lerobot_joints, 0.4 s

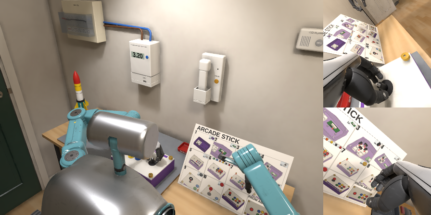R joints 152 80 -98 132 86 -97 64, 444 -344 203, 0 0 -100, 96 -26 0, 25, tips 15 27 124, 24 67 126, 6 67 125. L joints 116 56 -85 128 100 -60 2, 438 118 103, 0 0 -100, -33 94 0, 28, tips 15 -25 125, 24 -68 126, 6 -68 125. Torso joints 152. Base. Camera -229 -458 842, 70 54 -46, 61 -79 -1
{"right_j1.pos": 151.9, "right_j2.pos": 79.8, "right_j3.pos": -98.2, "right_j4.pos": 131.8, "right_j5.pos": 86.1, "right_j6.pos": -96.8, "right_j7.pos": 63.9, "right_grip.pos": 26, "right_thumb_x.pos": 14.7, "right_thumb_y.pos": 27.1, "right_thumb_z.pos": 124.4, "right_index_x.pos": 23.9, "right_index_y.pos": 66.7, "right_index_z.pos": 125.8, "right_middle_x.pos": 6.1, "right_middle_y.pos": 67.1, "right_middle_z.pos": 125.2, "left_j1.pos": 115.7, "left_j2.pos": 56.3, "left_j3.pos": -85.4, "left_j4.pos": 128.1, "left_j5.pos": 100.4, "left_j6.pos": -59.6, "left_j7.pos": 2.3, "left_grip.pos": 29, "left_thumb_x.pos": 15.0, "left_thumb_y.pos": -25.3, "left_thumb_z.pos": 124.6, "left_index_x.pos": 24.0, "left_index_y.pos": -68.1, "left_index_z.pos": 125.7, "left_middle_x.pos": 6.0, "left_middle_y.pos": -68.4, "left_middle_z.pos": 125.1, "t1.pos": 152.2, "forward.pos": 0.0, "left.pos": 0.0, "turn_left.pos": 0.0}

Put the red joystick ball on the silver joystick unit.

{"right_j1.pos": 151.8, "right_j2.pos": 79.8, "right_j3.pos": -98.2, "right_j4.pos": 131.8, "right_j5.pos": 86.1, "right_j6.pos": -96.7, "right_j7.pos": 63.8, "right_grip.pos": 26, "right_thumb_x.pos": 14.9, "right_thumb_y.pos": 27.2, "right_thumb_z.pos": 124.4, "right_index_x.pos": 23.9, "right_index_y.pos": 66.6, "right_index_z.pos": 125.8, "right_middle_x.pos": 6.1, "right_middle_y.pos": 67.3, "right_middle_z.pos": 125.5, "left_j1.pos": 117.3, "left_j2.pos": 57.3, "left_j3.pos": -84.9, "left_j4.pos": 120.0, "left_j5.pos": 99.8, "left_j6.pos": -62.6, "left_j7.pos": 4.2, "left_grip.pos": 36, "left_thumb_x.pos": 15.0, "left_thumb_y.pos": -21.2, "left_thumb_z.pos": 124.5, "left_index_x.pos": 24.0, "left_index_y.pos": -72.5, "left_index_z.pos": 125.7, "left_middle_x.pos": 6.0, "left_middle_y.pos": -72.8, "left_middle_z.pos": 125.2, "t1.pos": 152.4, "forward.pos": 0.0, "left.pos": 0.0, "turn_left.pos": 0.0}
